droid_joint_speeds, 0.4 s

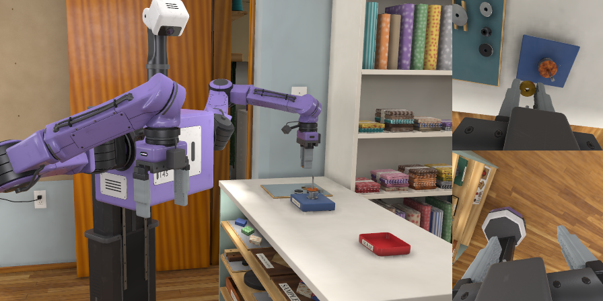R joints 94 77 113 113 40 150 157, 415 -356 232, 0 0 -100, 0 -100 0, 94. L joints 58 136 116 119 -39 -97 65, 235 570 147, 0 0 -100, 75 -67 0, 26. Torso joints 718. Base. Camera 1087 -1041 506, -59 79 -17, 80 61 1

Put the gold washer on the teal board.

[0.00, 0.00, 0.00, 0.00, 0.00, 0.00, 0.00, 0.00, 0.37, 0.28, -0.62, -0.09, -0.34, 0.14, -0.55, 0.83, 0.000, 0.000, 0.000, 0.000]
